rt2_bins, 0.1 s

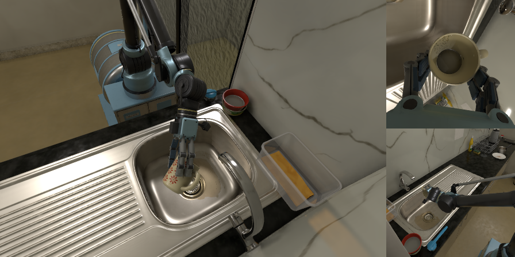R 957 -77 889, 64 -46 -62, 69 -1 72, 79. Camera 1203 -203 1474, -50 33 -80, 47 88 7

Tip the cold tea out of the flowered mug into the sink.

0 130 130 123 141 131 125 128
